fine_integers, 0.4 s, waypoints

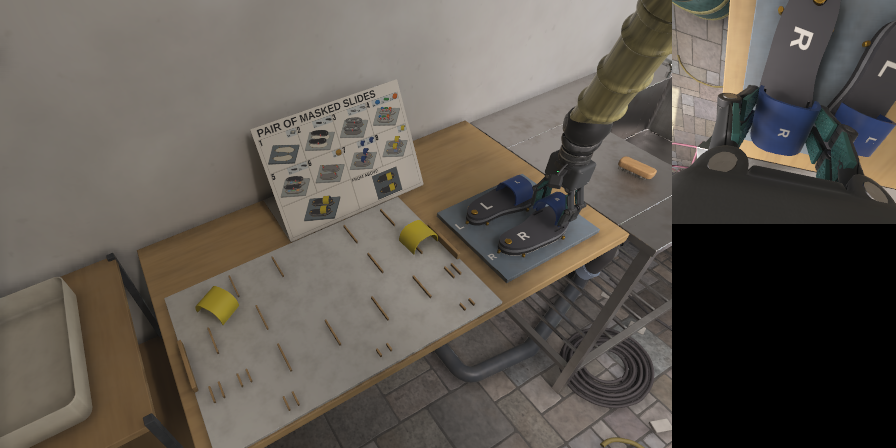R 281 -764 89, 0 1 -100, 80 -60 0, 70. Base. Camera 392 133 853, 33 -62 -71, -91 -41 -7
28094,-76401,8914,-28084,-13980,-105,6974,0,0,0

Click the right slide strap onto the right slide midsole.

28154,-76405,8501,-28097,-13985,-104,6114,7,13,3
